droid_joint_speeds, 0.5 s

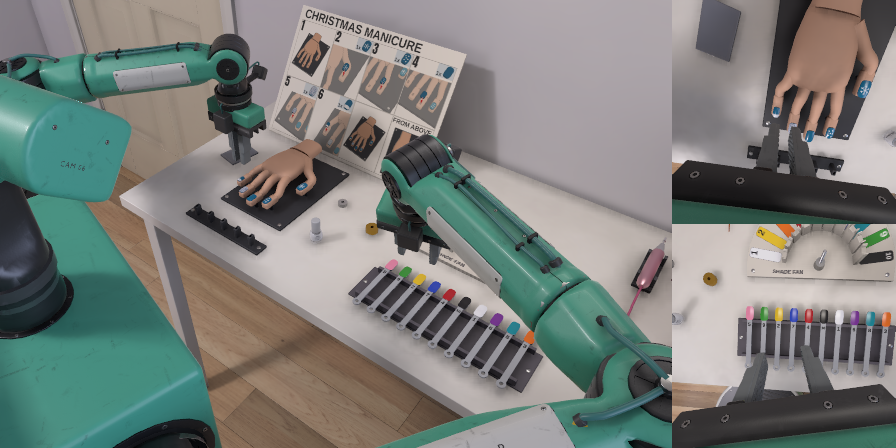R joints 97 25 -88 107 84 -82 55, 564 -5 150, 26 14 -95, 47 -88 0, 40. L joints 84 76 -79 109 91 -96 49, 507 446 104, -1 0 -100, 26 -96 0, 12. Torso joints 473. Base. Camera 63 -448 793, 45 59 -67, 79 -61 0

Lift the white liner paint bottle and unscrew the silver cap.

[-0.25, 0.37, 0.09, 0.57, -0.82, 0.79, -0.20, 0.63, 0.09, -0.49, 0.01, 0.05, 0.05, -0.08, 0.55, 0.59, 0.002, 0.000, 0.000, 0.000]
